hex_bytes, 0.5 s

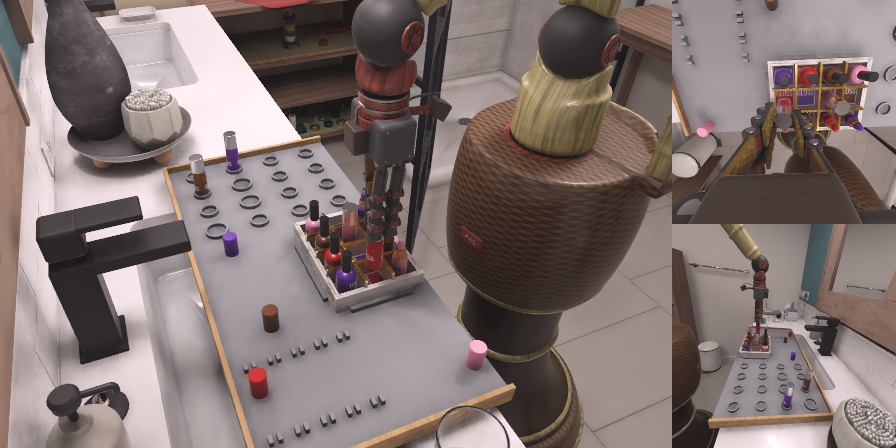R 59 492 621, 0 100 0, -39 0 92, 23. Base. Camera 648, 0 63 78, 100 0 0

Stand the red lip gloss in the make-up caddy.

7FE8108D5800800800DCC800800800
